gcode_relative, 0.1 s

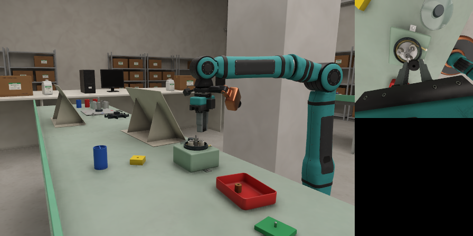R 626 -59 1043, 0 0 -100, -84 -54 0, 26. Camera 1079 773 1248, -38 -91 -17, -92 39 0

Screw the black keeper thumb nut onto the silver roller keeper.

G91 G1 X3.7 Y-1.2 Z-4.1 A-0.1 B-0.4 C1.7 S16.8
